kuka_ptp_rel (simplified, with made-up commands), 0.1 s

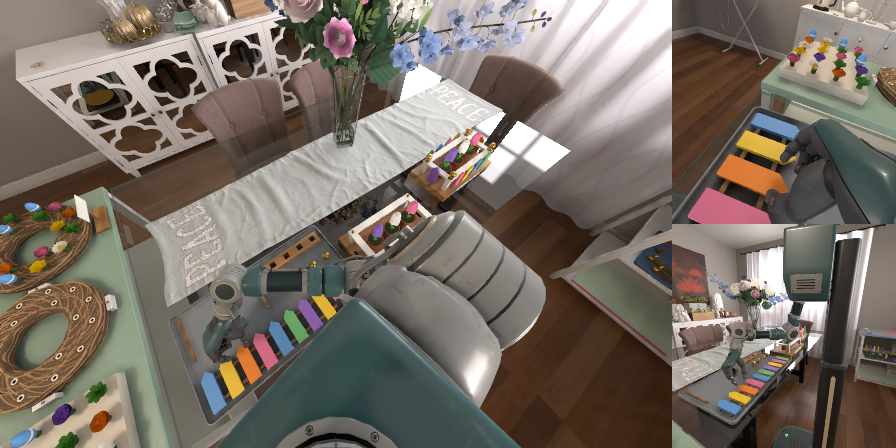R joints 13 9 -46 92 56 -77 -31, 294 137 57, -42 6 -90, 13 99 0, 22, tips 15 21 124, 16 73 126, 6 43 74, -10 40 66, -21 39 60. Torso joints 811. Base. Head -46 60. Camera 98 -49 755, 34 -36 -87, -72 -69 0

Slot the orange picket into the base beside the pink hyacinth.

PTP_REL {A1 -0.15, A2 -0.17, A3 -0.14, A4 -1.67, A5 0.11, A6 1.05, A7 -1.31}
GRIP(21.8)
